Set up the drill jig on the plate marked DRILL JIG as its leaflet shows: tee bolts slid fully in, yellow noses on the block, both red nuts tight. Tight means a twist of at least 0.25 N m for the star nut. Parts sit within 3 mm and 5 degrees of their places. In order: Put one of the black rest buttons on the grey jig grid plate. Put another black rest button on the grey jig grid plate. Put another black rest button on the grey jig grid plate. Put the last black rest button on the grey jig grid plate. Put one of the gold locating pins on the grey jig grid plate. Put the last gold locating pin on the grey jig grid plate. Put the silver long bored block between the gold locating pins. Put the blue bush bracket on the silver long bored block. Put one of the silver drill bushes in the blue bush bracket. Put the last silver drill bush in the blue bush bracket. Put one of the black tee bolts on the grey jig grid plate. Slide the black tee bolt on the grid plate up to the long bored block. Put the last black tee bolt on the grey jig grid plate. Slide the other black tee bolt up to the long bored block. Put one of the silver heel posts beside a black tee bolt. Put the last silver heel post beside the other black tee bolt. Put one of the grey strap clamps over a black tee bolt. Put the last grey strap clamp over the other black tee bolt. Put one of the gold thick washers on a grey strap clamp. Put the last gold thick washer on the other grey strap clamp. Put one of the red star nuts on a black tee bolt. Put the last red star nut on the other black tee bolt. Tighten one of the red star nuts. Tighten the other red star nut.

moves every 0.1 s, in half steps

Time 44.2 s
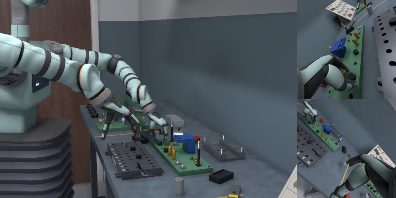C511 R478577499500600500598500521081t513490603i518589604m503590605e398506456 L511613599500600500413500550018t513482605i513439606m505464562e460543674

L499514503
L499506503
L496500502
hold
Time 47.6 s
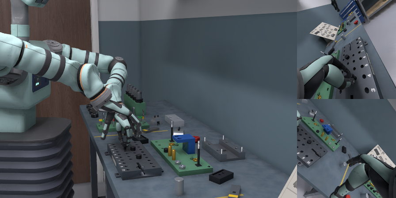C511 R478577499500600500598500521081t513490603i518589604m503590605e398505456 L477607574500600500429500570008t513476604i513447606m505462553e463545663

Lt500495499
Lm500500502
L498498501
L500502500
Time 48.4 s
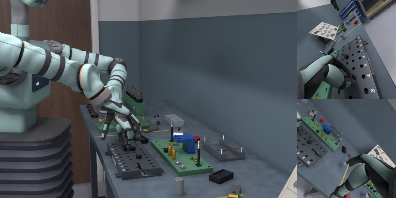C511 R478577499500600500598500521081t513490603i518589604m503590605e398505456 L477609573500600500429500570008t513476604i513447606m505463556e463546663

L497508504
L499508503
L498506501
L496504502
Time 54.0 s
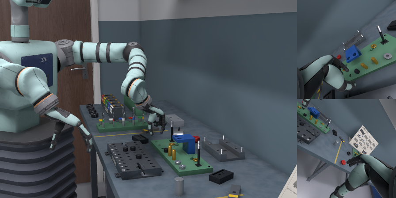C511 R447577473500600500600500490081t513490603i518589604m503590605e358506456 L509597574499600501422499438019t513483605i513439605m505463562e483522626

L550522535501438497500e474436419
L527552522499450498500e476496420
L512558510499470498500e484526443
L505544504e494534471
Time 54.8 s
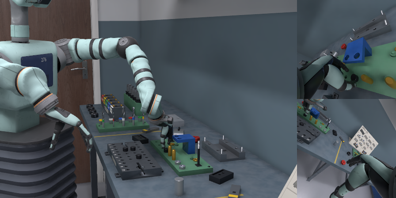C511 R447577473500600500600500490081t513490603i518589604m503590605e357506456 L516610579500600500451500413019t513483605i513439605m505463562e478520610

L498500501
L498510501
L498518501
L499518503
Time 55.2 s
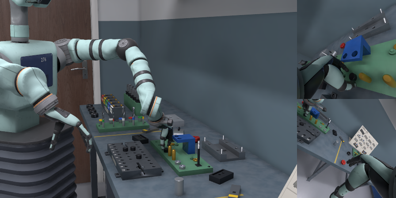C511 R447577473500600500600500490081t513490603i518589604m503590605e358506456 L516613578500600500451500413019t513483605i513439605m505463562e478522609

L499514503
L497508504
hold
hold
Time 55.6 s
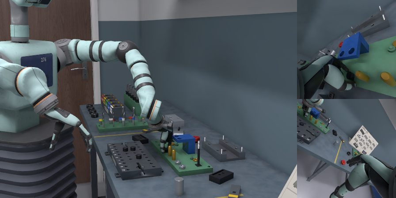C511 R447577473500600500600500490081t513490603i518589604m503590605e357506456 L516615578500600500451500413019t513482605i513439605m505463562e478524609

Lt500497500i500503500
Lt500495500i500505500
Lt500495500
L498496501500502500500t500495500i500505500
Lt500495500i500505500
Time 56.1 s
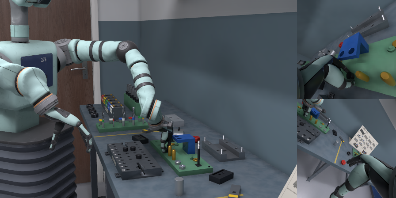C511 R447577473500600500600500490081t513490603i518589604m503590605e357506456 L516615578500600500450500413010t513477605i513444605m505463562e478524609

Lt500496500i500505500
L499498503i500501500
Lt500496499i500504499m500500499
Lt501492497i501508497m500500497
Lt501490497i501510497
L499496503t501489497i502511497m500500497
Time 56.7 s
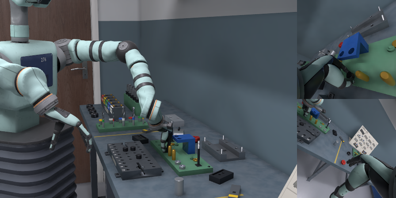C511 R447577473500600500600500490081t513490603i518589604m503590605e358506456 L516615578500600500450500413007t513475604i513447605m505463560e478524609

L499484503m500500497
L499470503
L497458504m500500497
L496450500500504500500i501511496
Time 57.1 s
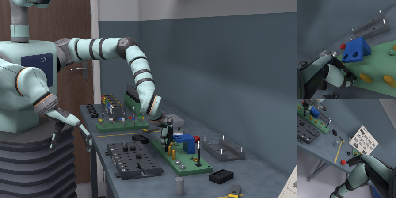C511 R447577473500600500600500490081t513490603i518589604m503590605e357506456 L516610578500600500450500413007t513474604i513447605m506463557e478519610

L484444490500528500500m500500497
L468444478500556500500
L455464469500570500500
L448484464501574502500t501489497m500499498
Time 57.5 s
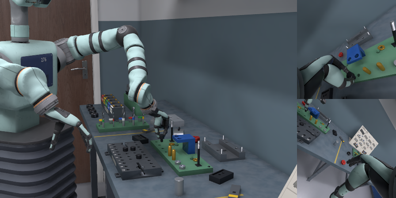C511 R447577473500600500600500490081t513490603i518589604m503590605e357506456 L510600574501600500422501437007t513475604i513447605m506463554e478508614

L447494462501576502500
L449498463498576501500
L449498463498576501500
L449498463498576501500
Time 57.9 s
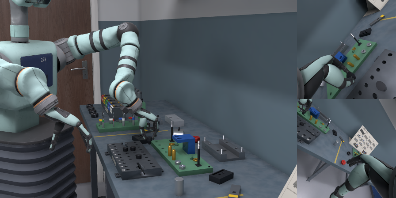C511 R447577473500600500600500490081t513490603i518589604m503590605e358506456 L499599565500600501400500491007t513475604i513447605m506462553e479506618

L448498464498576501500
L447500462498576501500e507510519
L447510462499576503500e505518513
L450522465499572503500e508530507
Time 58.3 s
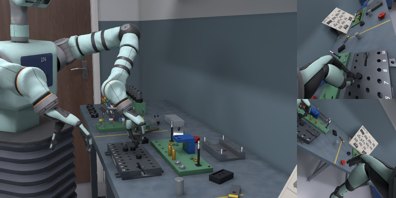C511 R447577473500600500600500490081t513490603i518589604m503590605e358506456 L487600556500600501412500548007t513475604i513447605m506462553e480508622

L468534478498552501500e509538504
L487536493498530501500e508534507
L496522502498514501500
hold
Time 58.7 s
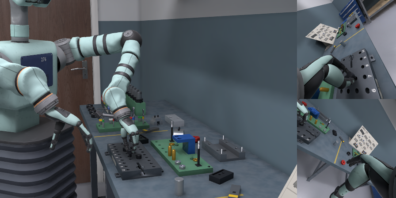C511 R447577473500600500600500491081t513490603i518589604m503590605e358505456 L483607552500600500429500570007t513475604i513447605m506462553e481514623

hold
L499498503500500500500
hold
hold
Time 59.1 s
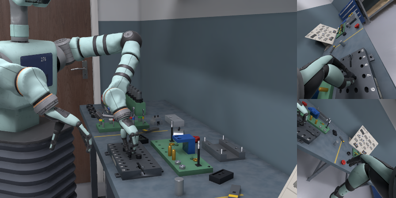C511 R447577473500600500600500490081t513490603i518589604m503590605e358505456 L483608552500600500429500570007t513475604i513447605m506462553e482514623

L501498502
L503500501498500501500
L501504502
L501506502
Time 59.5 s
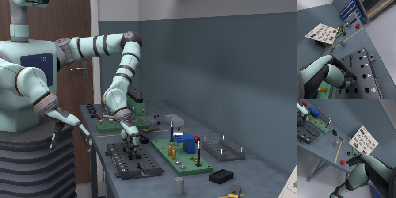C511 R447577473500600500600500490081t513490603i518589604m503590605e358505456 L483608552499600500429500570007t513475604i513447605m506462553e482515623

L499506503
L499506503
L499508503
L499508503
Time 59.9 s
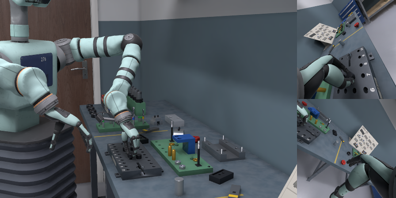C511 R447577473500600500600500490081t513490603i518589604m503590605e358505456 L483611552499600500429500570007t513475604i513447605m506462553e482517623

L499506503
L499506503
hold
hold
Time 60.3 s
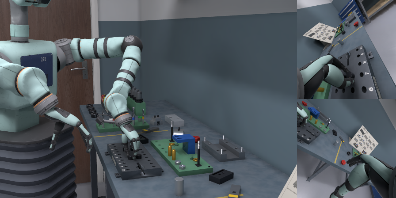C511 R447577473500600500600500490081t513490603i518589604m503590605e358505456 L483612552499600500429500570007t513475604i513447605m506462553e482519623

Lt500492498i501508498
Lt500497499i500503499
Lt500501500i500499500
Lt500501500i500499500
Lt500502500i500498500
Lt500502500i500498500
Lt500504500i500496500
Lt500504500i500497500m500501502
Lm500501506
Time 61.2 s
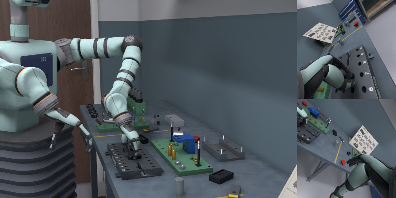C511 R447577473500600500600500490081t513490603i518589604m503590605e358505456 L483612552499600500429500570015t512480605i513442605m506462553e482519623

L498490501t500499500i500501500m500502506
L498472501i500501500m500501506
L509458504500496500500m500500502
L534452509500492500500m500500502e495456507
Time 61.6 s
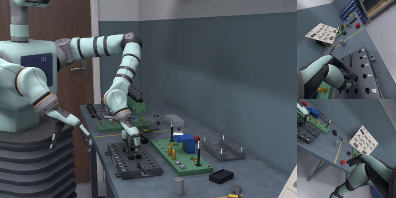C511 R447577473500600500600500490081t513490603i518589604m503590605e358505456 L484608552499600500428500569013t512479605i513442605m506464560e482515624

L557458511500488500500m500500502
L577476514500484500500
L589490515500482500500
L591496516502480499500m500499501
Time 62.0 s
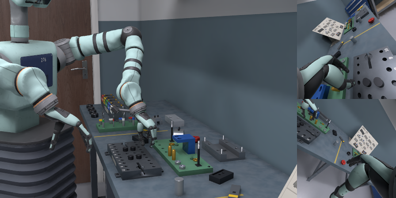C511 R447577473500600500600500490081t513490603i518589604m503590605e358506456 L500602555499600500421499561013t512479605i513442605m506464562e481510626

L587498516501482497500e499504489
L579498513499484498500
L567500512499488498500
L546506510499494498500
